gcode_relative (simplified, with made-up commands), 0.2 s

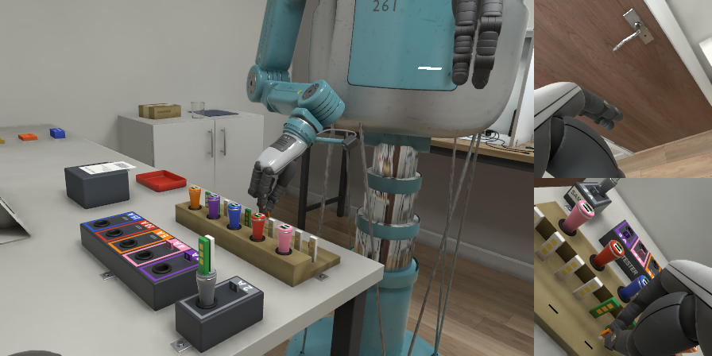R 304 -190 55, 5 -17 -98, 92 -37 11, 0, tips 15 41 124, 17 55 125, 7 44 69. L 464 92 309, 0 0 -100, -100 0 0, 96, tips 15 12 123, 21 -106 124, 4 -106 125. Base. Camera 947 70 313, -89 -36 -28, -39 92 4

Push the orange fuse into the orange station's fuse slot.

T1 G91 G1 X18.8 Y-13.3 Z31.2 A0.0 B0.0 C0.0 S0.4
T1 M100 (middle) 0.0 0.1 -1.7
